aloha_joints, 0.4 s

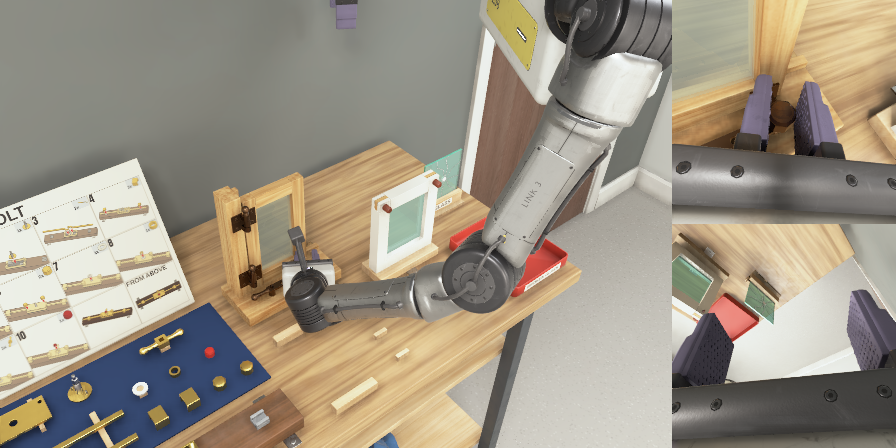R joints 129 -19 140 144 92 41 71, 297 -341 437, 0 0 -100, 0 -100 0, 94. L joints 16 7 -40 53 104 -58 68, 407 -26 67, -3 -95 -30, -100 3 0, 21. Torso joints 651. Camera 461 921 977, -9 -75 -65, -99 12 0
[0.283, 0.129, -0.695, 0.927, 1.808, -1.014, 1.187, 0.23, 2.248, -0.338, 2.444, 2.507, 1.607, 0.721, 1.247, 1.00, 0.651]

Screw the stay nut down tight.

[0.412, 0.077, -0.751, 0.725, 1.801, -1.222, 1.083, 0.40, 2.249, -0.338, 2.443, 2.507, 1.604, 0.721, 1.249, 1.00, 0.651]
